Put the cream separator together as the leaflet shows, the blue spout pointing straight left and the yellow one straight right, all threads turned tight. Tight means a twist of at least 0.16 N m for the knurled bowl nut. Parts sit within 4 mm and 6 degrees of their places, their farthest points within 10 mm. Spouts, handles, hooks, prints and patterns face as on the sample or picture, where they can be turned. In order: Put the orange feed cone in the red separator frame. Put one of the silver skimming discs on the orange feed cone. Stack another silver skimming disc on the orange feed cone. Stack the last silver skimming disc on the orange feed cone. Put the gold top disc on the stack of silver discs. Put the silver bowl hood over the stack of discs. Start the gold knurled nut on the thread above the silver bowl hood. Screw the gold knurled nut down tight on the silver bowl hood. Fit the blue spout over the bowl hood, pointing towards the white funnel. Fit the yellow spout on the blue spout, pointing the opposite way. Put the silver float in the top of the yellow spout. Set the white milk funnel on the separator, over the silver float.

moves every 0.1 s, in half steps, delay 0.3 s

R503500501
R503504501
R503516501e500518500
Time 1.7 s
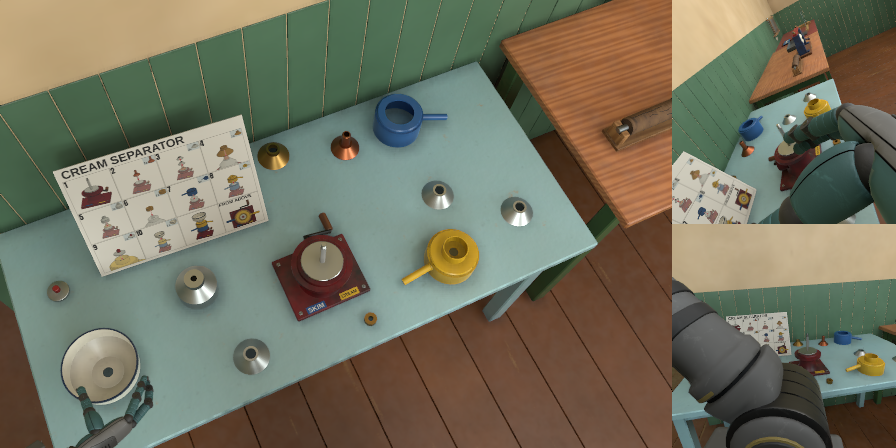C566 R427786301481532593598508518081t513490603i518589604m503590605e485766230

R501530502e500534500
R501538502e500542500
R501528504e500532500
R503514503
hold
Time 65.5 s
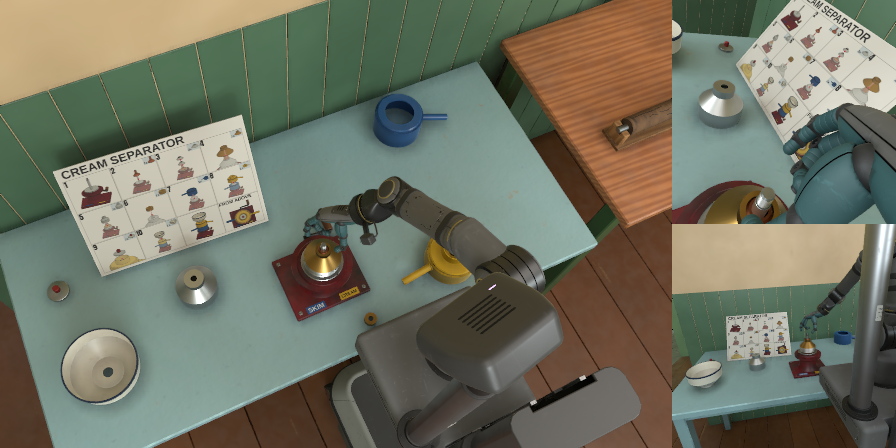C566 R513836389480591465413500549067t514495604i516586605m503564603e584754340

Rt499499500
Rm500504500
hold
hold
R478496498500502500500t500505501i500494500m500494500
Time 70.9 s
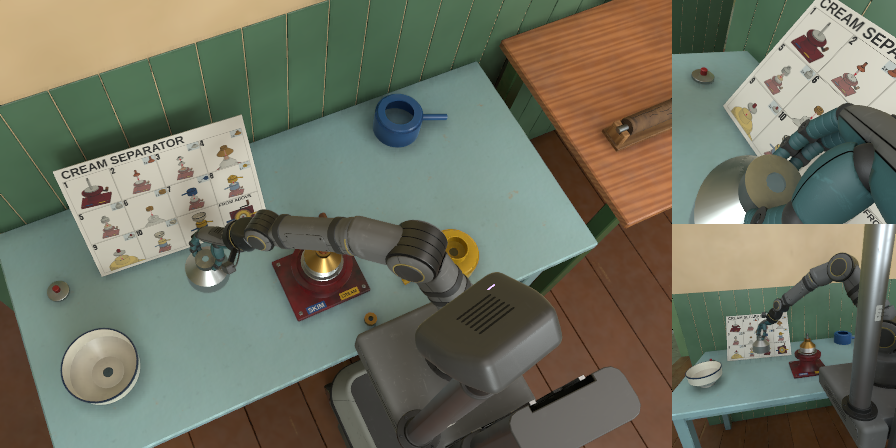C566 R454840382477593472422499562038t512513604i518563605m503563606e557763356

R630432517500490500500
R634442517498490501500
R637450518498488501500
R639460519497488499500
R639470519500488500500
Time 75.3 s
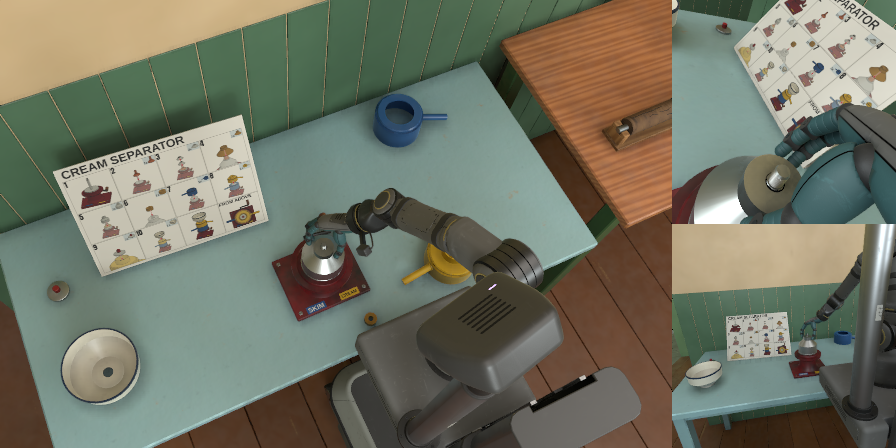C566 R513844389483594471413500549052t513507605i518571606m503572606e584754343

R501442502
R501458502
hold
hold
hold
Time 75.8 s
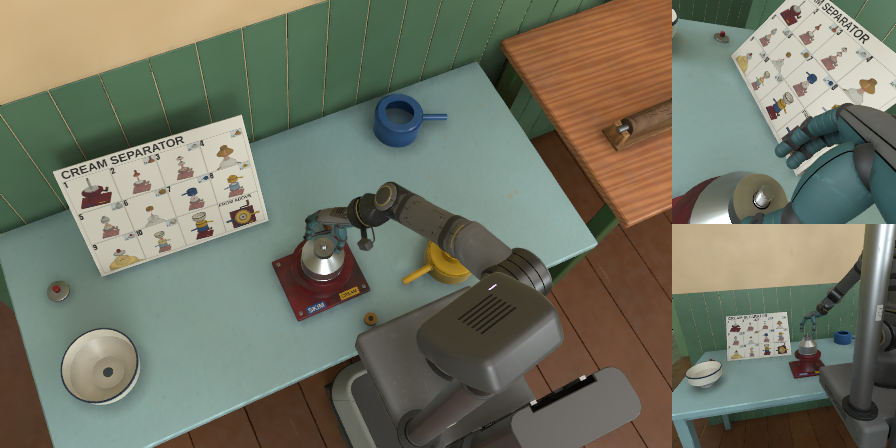C566 R513834389483594471413500549052t513507605i518571606m503572606e587754338

hold
B500499500
B500491500
B501477500
B502462501
B503450501
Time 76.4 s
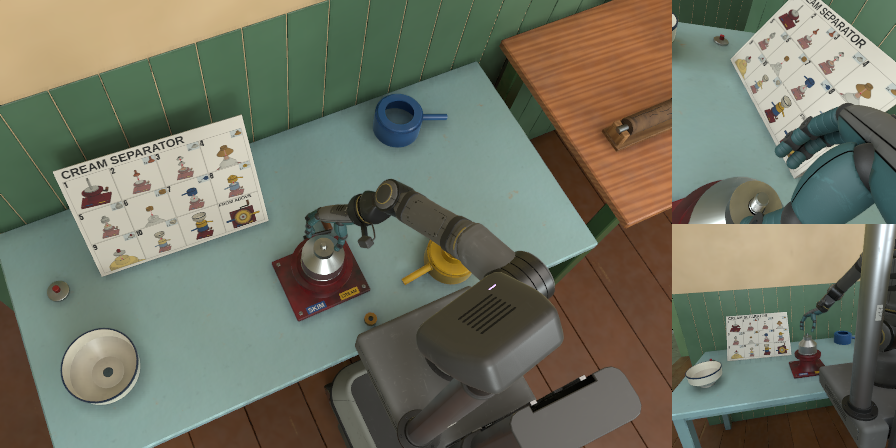C566 R513833389483594471413500549052t513507605i518571606m503572606e589754338

B503444501
B503444501
B502450501
B502461500
B501476500
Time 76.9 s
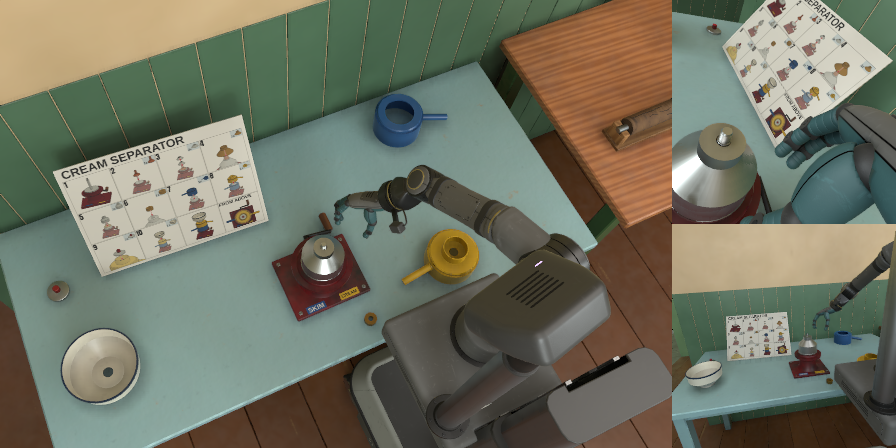C566 R536833401483594471413500549052t513507605i518571606m503572606e611754350

hold
hold
hold
hold
hold
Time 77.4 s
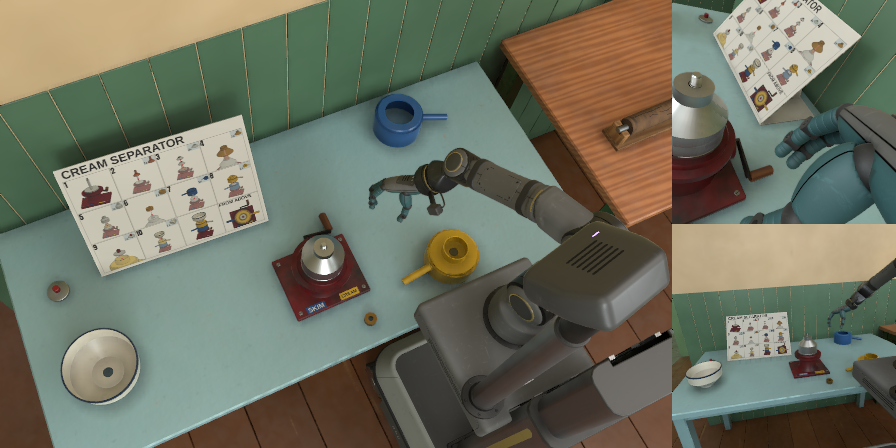C566 R546833407483594471413500549052t513507605i518571606m503572606e621754355

R498504494502492499500t500505500i500497500m500495500
R494512485504484499500i500496500
R491520473506472498500
R488528466507462497500t500503500
R488532460509456496500t500509499i500495499m500497499
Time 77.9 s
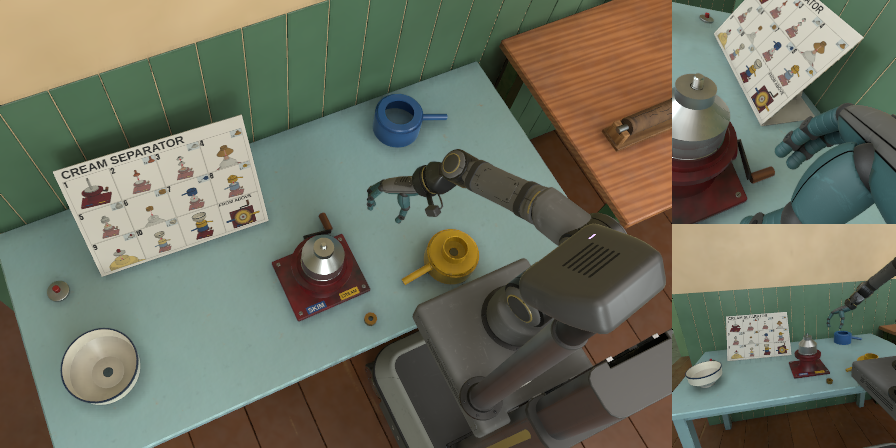C566 R546834406484594471412500547048t513509605i518570606m503569606e620754355

R487536456509454496500t500501500i500499500m500499500
R488538455510452498500t500498500m500501500
R490538452510452498500
R492540454511452500500t500498500m500501500
R493540451511452500500
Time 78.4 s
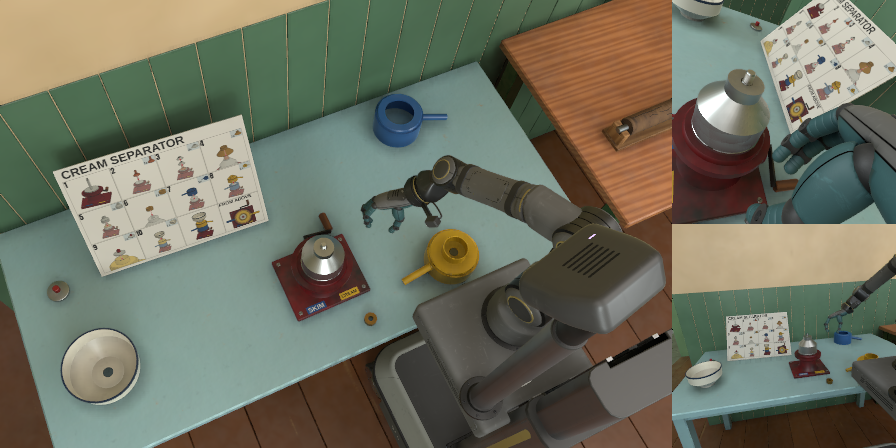C566 R544840398494596474402500522038t513515604i518566605m503566605e617754359

R493542451511452500500
R496542452511452500500
R496542452510452503500
R498544451510452503500
R498544451510454504500
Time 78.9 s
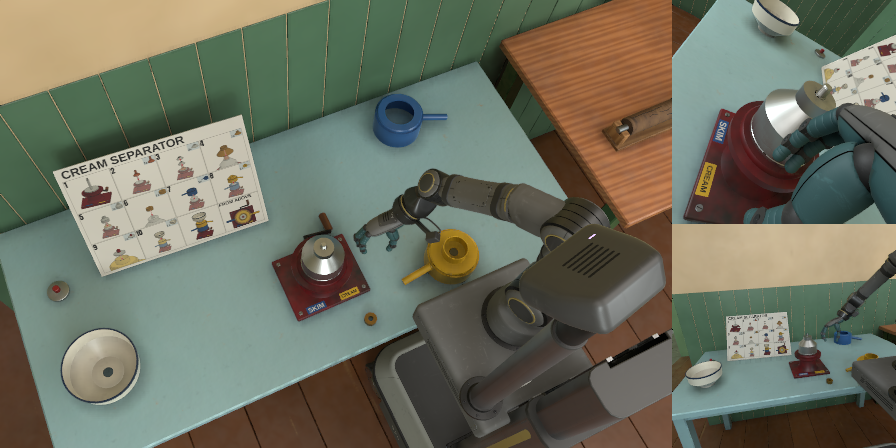C566 R542848389502598481401500488042t513512604i518567606m503567605e612755363

R499546449510454504500
R501548450509452505500
R503550449509452505500
R503552449509452505500
R504554447509452507500
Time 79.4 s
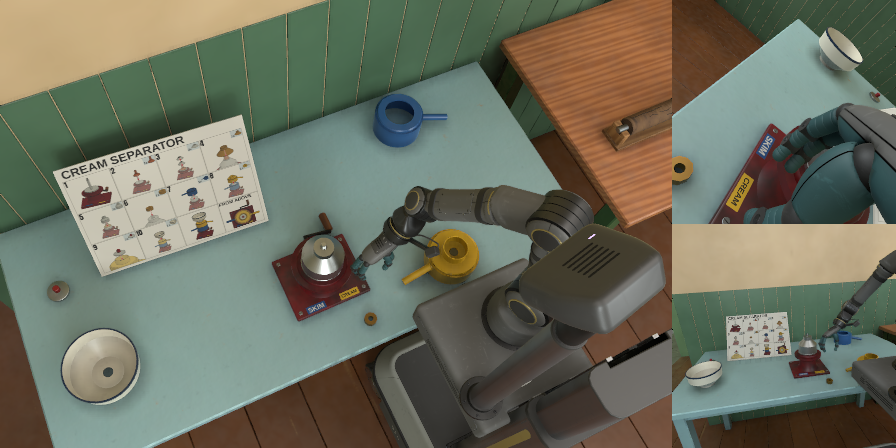C566 R542857379505599490410500456042t513512604i518567606m503567605e606756367

R507560448507454508500
R508562449507454508500
R507562458505462507500
R506556467504470505500
R505540481501482504500
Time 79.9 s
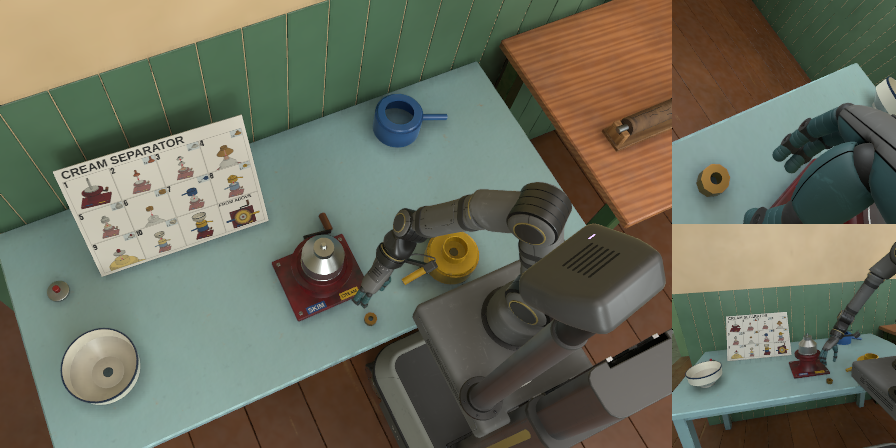C566 R542870367503600498432500427042t513512604i518567606m503567605e598759373

R503522490501490502500
hold
hold
hold
R500512500
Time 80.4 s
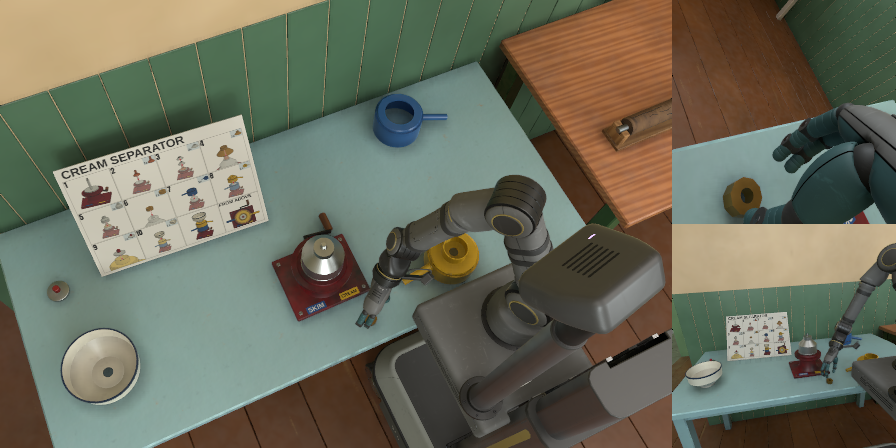C566 R543878363500600500443500418042t513512604i518567606m503567605e593763377

R500526500501500502500
R500536500
R501538502t500503500i500497500m500497500
R501534502t500505500i500495500m500495500
R501528502t500505500i500494500m500495500
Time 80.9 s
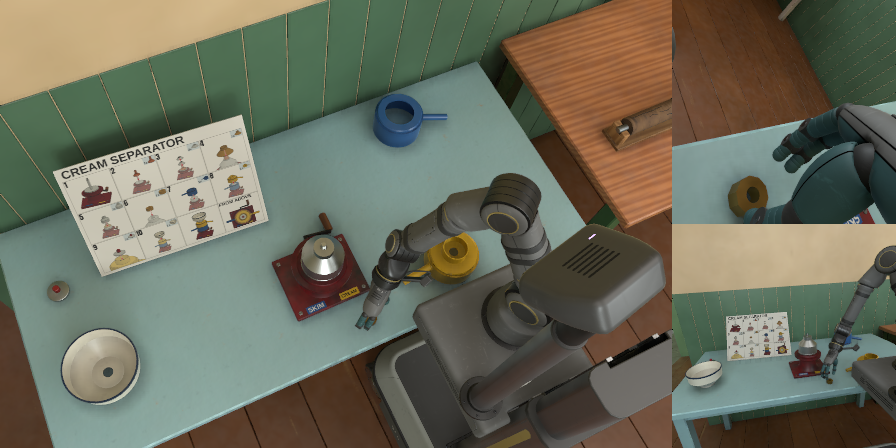C566 R543882362500600500443500418042t513512604i518566606m503567605e591765379

Rt500504500i500494500m500495500
Rt500504500i500494500m500495500
Rt500504500i500494500m500495500
Rt500504500i500494500m500495500
Rt500499500i500499500m500494500
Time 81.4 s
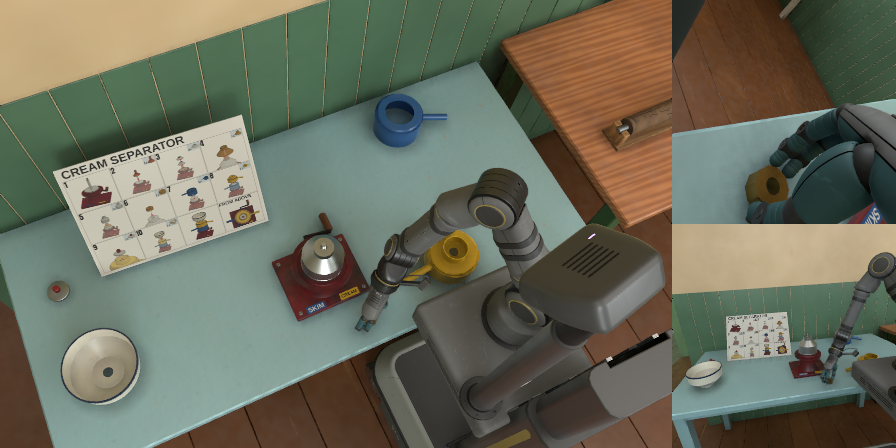C566 R543887363500600500443500418029t513518604i518559606m503560605e588768383

Rm500494500
Rt500506499i500494498m500499499
Rt501514497i499490497m500499498
R501492502
R501476502t501514497m500498499
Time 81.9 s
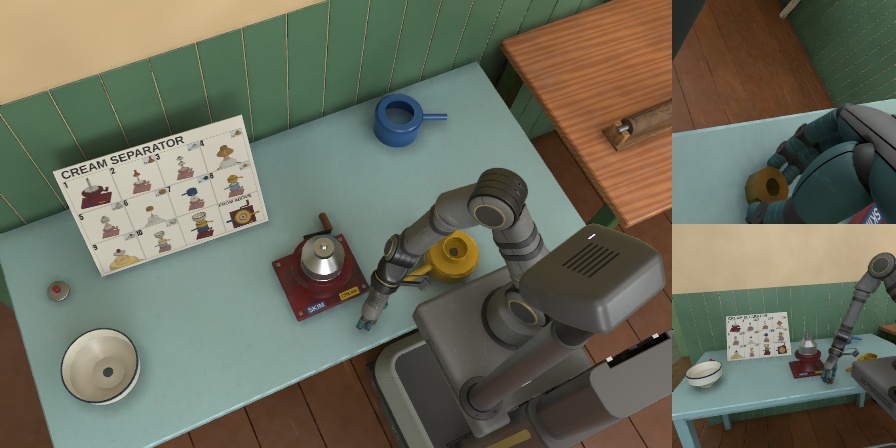C566 R543887363500600500443500418025t513517605i518555606m503554606e588768383

R496448501500502500500i500491498m500497499
R491418504500504500500t501514497
R481392507500508500500t501514497i500489497
R470376512500510500500t502516496i499488496m501496499
R457372515500516500500t502517496i499487496
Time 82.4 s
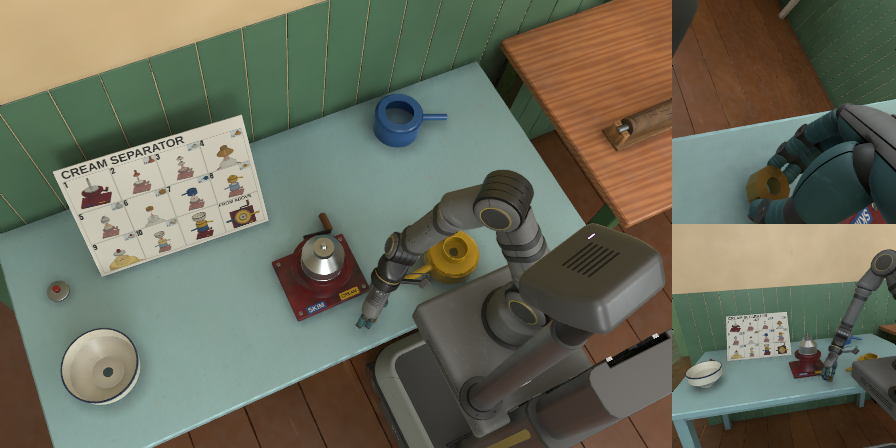C566 R542880363500600500442500418023t512519604i518555606m503555605e591764379

R444372521500520500500
R431378526498526501500
R419386530498532501500
R408396535498538501500
R403404537500542500500
